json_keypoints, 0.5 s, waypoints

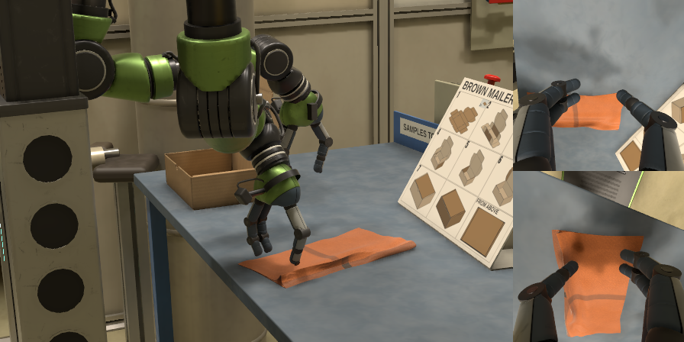R 277 50 38, 0 2 -100, -37 93 2, 60, tips 0 -39 146, 12 39 147, -12 38 147. L 411 231 127, 1 0 -100, 98 19 1, 52, tips 0 35 145, 12 -34 146, -12 -34 147. Base. Camera -264 -1239 536, 35 90 -25, 93 -37 -4
{"right": {"points": [276.7, 47.9, 157.8, 291.5, 12.9, 37.2, 261.6, 87.0, 38.5], "thumb": [0.0, -38.5, 145.6], "index": [11.5, 39.0, 147.0], "middle": [-11.5, 37.8, 146.9]}, "left": {"points": [409.9, 230.7, 247.2, 446.2, 237.7, 127.4, 375.3, 224.2, 126.9], "thumb": [0.0, 35.1, 145.1], "index": [11.5, -34.0, 146.5], "middle": [-11.5, -34.4, 146.5]}, "base": [0.0, 0.0, 0.000]}

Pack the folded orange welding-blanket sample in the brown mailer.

{"right": {"points": [323.2, 18.8, 176.5, 355.4, 7.6, 55.0, 290.1, 49.6, 58.7], "index": [11.5, 37.1, 147.1], "middle": [-11.5, 36.9, 146.9]}, "left": {"points": [394.9, 189.9, 221.4, 431.0, 188.3, 101.2, 358.9, 173.3, 102.3], "thumb": [0.0, 35.7, 145.1], "index": [11.5, -35.3, 146.5], "middle": [-11.5, -34.9, 146.6]}}
